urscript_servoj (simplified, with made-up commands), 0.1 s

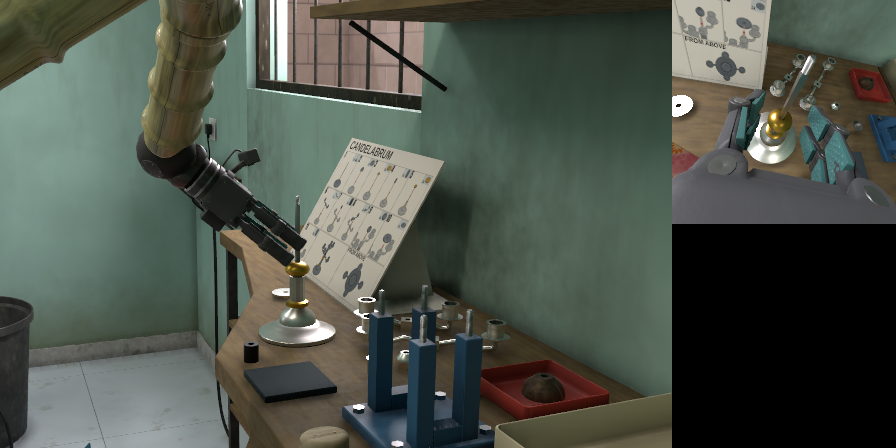R joints 125 11 55 117 -118 -74 -56, 734 60 972, 75 -17 -64, -22 -98 0, 57. Torso joints 561. Camera 282 -1122 1259, 41 89 -20, 91 -41 1
servoj([2.1902, 0.1991, 0.9588, 2.0420, -2.0557, -1.2831, -0.9811])
rq_move(125)
set_torso([0.561])

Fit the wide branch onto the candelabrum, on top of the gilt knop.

servoj([2.2367, 0.2245, 1.0146, 2.0933, -1.9443, -1.3147, -0.9930])
